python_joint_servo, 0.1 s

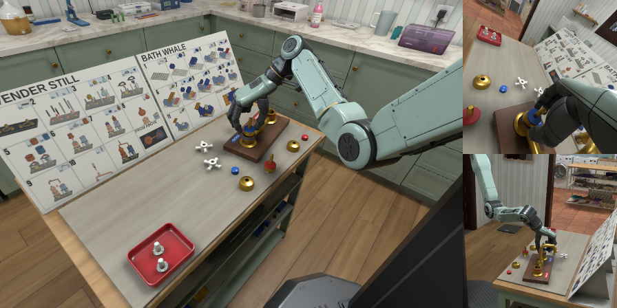R joints 87 25 83 37 -99 -72, 236 -537 94, 0 0 -100, 100 -9 0, 39, tips 19 27 149, 31 85 150, 8 85 150, -13 48 79. Torso joints 631. Base. Camera 466 115 561, -20 -73 -65, -97 23 4
arm.servo_j([1.513, 0.442, 1.444, 0.645, -1.729, -1.263])
arm.gripper.move(0.039)
arm.move_thumb(0.019, 0.027, 0.149)
arm.move_index(0.031, 0.085, 0.150)
arm.move_middle(0.008, 0.085, 0.150)
arm.move_ring(-0.013, 0.048, 0.079)
torso.move(0.631)
base.move(0.000, 0.000, 0.000)

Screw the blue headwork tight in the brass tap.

arm.servo_j([1.491, 0.446, 1.440, 0.640, -1.715, -1.244])
arm.gripper.move(0.028)
arm.move_ring(-0.013, 0.048, 0.080)
